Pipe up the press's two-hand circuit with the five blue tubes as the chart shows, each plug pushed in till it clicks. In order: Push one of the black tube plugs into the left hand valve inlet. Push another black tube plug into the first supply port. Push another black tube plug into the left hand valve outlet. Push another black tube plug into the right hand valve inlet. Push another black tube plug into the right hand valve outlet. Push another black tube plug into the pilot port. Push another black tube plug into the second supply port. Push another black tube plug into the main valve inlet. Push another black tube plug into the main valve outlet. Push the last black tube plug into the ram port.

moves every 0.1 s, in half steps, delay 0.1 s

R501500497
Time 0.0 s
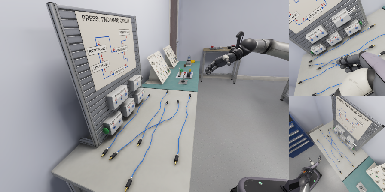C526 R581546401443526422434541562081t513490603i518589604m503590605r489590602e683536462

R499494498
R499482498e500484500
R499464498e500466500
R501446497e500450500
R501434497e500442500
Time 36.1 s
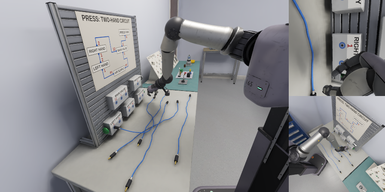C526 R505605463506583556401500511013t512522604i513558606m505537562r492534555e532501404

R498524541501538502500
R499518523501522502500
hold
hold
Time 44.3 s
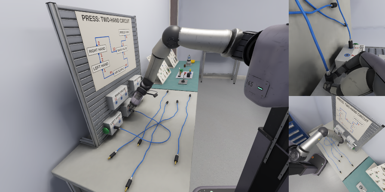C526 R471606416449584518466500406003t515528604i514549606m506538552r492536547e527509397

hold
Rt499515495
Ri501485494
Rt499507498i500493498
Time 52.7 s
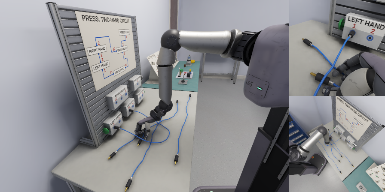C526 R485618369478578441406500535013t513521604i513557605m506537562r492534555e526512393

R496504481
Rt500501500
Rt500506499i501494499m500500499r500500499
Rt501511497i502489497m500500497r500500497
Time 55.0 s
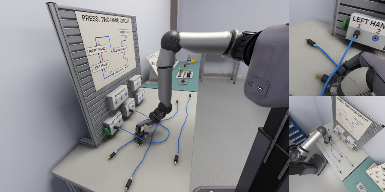C526 R484619366478578441406500535004t514527605i513551606m505537562r492534555e525514391

Rt501526489i504475488m500500497
Rt502527488i505474487r500500497
Rm500500497
Rr500500498
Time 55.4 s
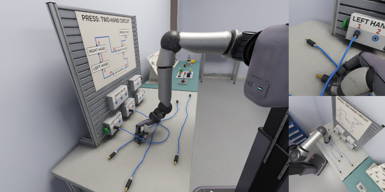C526 R484619366478578441406500535001t514529605i513549606m505537560r492534553e525514391

Rm500500497r500500498
Rr500500498
hold
Rm500500498r500500498
R503500500
R505498506
R510496517m500500498r500501499
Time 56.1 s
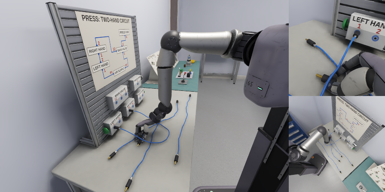C526 R484619366478578441406500535001t514529605i513549606m505537556r492534549e525514391

R514492532
R515488541t501519493i503480492m500500498r500501499
R517484547t500512496i502487495m500501498r500501499e507484527
R517480542500508500500
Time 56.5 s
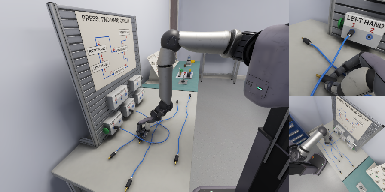C526 R486618371478578441406500535001t514529605i514550606m505537554r492535548e526512394

R512472533500524500500r500501499
R503466525502542499500t502513496
R494464519503558500500
R485466516503566500500
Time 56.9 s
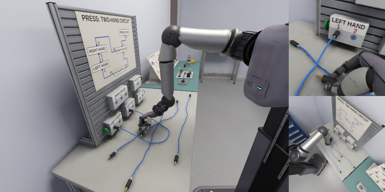C526 R488614377472578444411500545003t513529605i513550606m505538552r492536547e527508396

R479472516503572498500t502516494i503484494
R476476515503572498500t502519493i503482493
R474480512503574498500t502521492i503480492
R471484511502572499500t503523491i504477490
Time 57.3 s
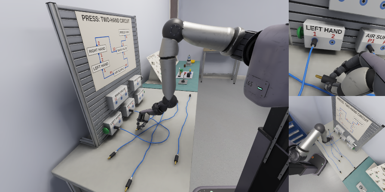C526 R483609381453579460436500577002t513529605i514550606m505538552r492536547e527503388

R469486508502574499500t503525489i505475488
R466486508500574497500t504526488i505474487
R465488506500574497500i505474487
R464490505500574497500
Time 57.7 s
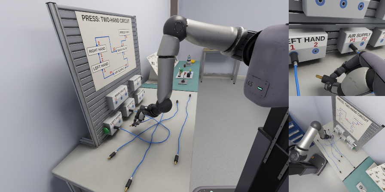C526 R478606384442580484473499596002t513529605i513549606m505538552r492536547e527502379

R462494503500572497500t503519493i504480492
R462498503499568498500t501512496i502487495
R465502503499560498500
R472504506499548498500t502515495i503484494
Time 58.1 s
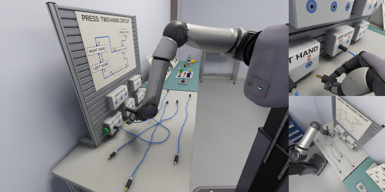C526 R471605386441580509515499599002t513529605i513550606m505538552r492536547e526507376

R481504504499534498500t502513496i503486495
R488504504500520500500i502486495
R494500502500510500500
hold
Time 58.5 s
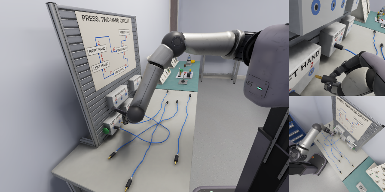C526 R467606388446581522537500593003t512529605i514550606m505538552r492536547e524515376

hold
hold
hold
R500500497501510502500
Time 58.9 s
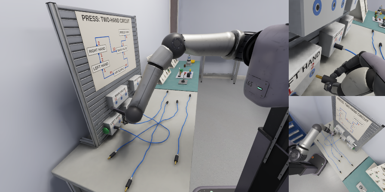C526 R466606388446581523539500592003t512529605i513550606m505538552r492536547e524516376

R498500497502516503500
R494500499501516502500
R493498500
R492498503
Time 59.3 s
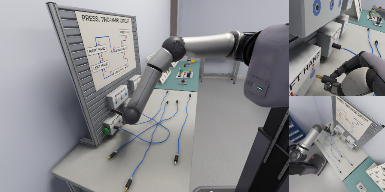C526 R465606388447580527546500589003t512529605i513550606m505538552r492536547e524518375

R492498503
R492498503
R494498502
R496498501
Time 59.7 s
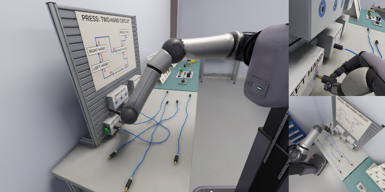C526 R464606389448581528546500589003t512529605i513550606m505538552r492536547e524520375

hold
hold
hold
hold
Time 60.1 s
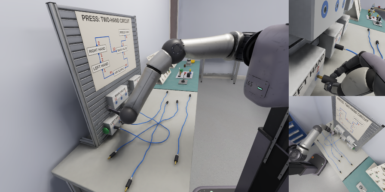C526 R463606389448581528546500589003t512529605i513550606m505538552r492536547e524520375

hold
hold
R496498501t501512496i502488496
R492498503i502489496
R488498504t501511497i502489497
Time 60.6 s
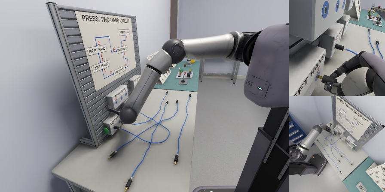C526 R463606389448581528546500589003t512529605i513550606m505538552r492536547e524520375

R485498506t502512496i502488496
Rt503513496i502486495
Rt505514495i503484494
R496500501t505515495i503483494
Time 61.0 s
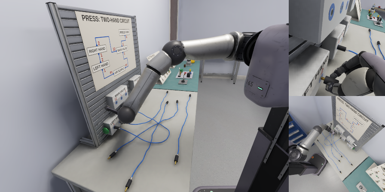C526 R461606390448581528546500589002t510530604i513550606m505538552r492536547e524522375

Rt505516494i503482493
Rt505517494
Rt506517494
Rt505516494i503483493
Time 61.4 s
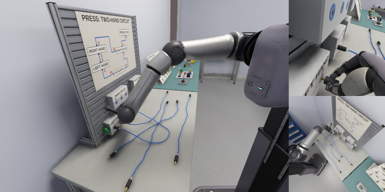C526 R461606390448581528546500589001t510530604i513550606m505538552r492536547e524522375

Rt503508498i502492498
Rt500499500i500501500
R506500498501498502500t500498500i500502500
R516502495501494502500t500497500i499502500
R528504491500488500500t500496500i499503500
R539504489500484500500
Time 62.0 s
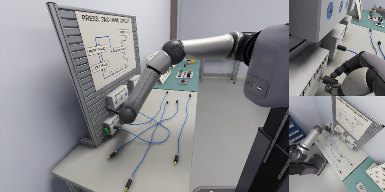C526 R462607389447580527545499590006t510527604i513553606m505538552r492536547e524521375

R534502489499484498500m500500501r500499501
R522500493t502500500i500500499m500497503r500499504
Rt502500500m500499504
Rt502500500m500499507r500499505
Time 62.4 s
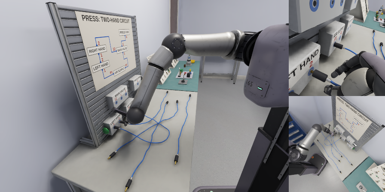C526 R467607388445581522537500593008t511525604i513554606m505536554r492535549e524516375

Rr500499505
Rt501500500
Rt501505500i501495500m500501504r500500503
hold
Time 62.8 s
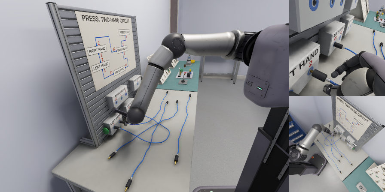C526 R467607388445581522537500593008t512525604i513554605m505536560r492534554e524516376

Rt500505500i500495500
Rt500501500i500499500
Rt501505498i501494498m500500499r500500499
Rt500502500i500497500m500499500r500499500
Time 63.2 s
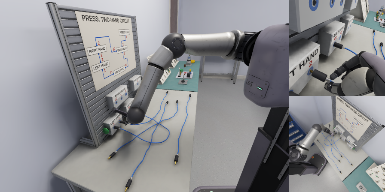C526 R467607388445581522537500593001t513530604i513549605m505537563r492534556e524516376

Rt500505499i500495499m500500499r500500499
Rt501509497i502491497m500500497r500500498
Rt502515494i503486494m500500497
R496498501m500500497r500500498
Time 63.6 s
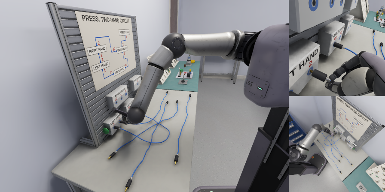C526 R467607388445581522537500593000t513532604i514546605m505537560r492534554e524516376

R488498504m500500497r500500498
R479496506r500500498
R473498507m500500497r500500498
R469498508r500500498
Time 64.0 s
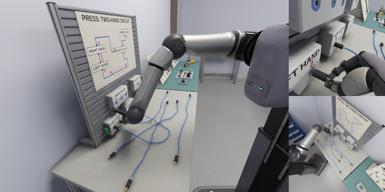C526 R466607388446581522537500593000t515533604i517545605m505537557r492534552e524516376

R466498511m500500498r500500498
R472500509m500500498r500500498
Rm500500498r500501498
Rm500501498r500501498
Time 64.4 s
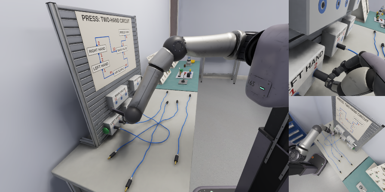C526 R465607388446581522538500593000t514533604i517545605m505537554r492534549e524518376

hold
Rr500501499
hold
R485500504t500511496i500489495m500500501
R499500498t499502499i498498498m500499504r500499503
R514488502500496500500t498492500i497508500m500501506r500500506
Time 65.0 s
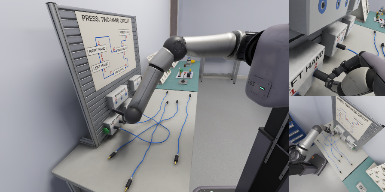C526 R465607388446581522538500593000t513533604i516546605m505538553r492536547e524518376

R530472510498492497500t501488501i497511500m500499508
R550456537496482488500t501487501i497512501r500499505e513412530
R568448569495470479500t501493501i499507501e523392558
R578454594494460472500t500498500i499502500e533392578
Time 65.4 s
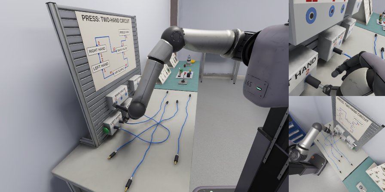C526 R469603392447583518531500595012t512522604i513557605m505537562r492535554e525510378

R581466609494456465500e540406590
R578476612494454462500t500501500i500499500r500500501
R575482611499452461500
R573488608501450462500
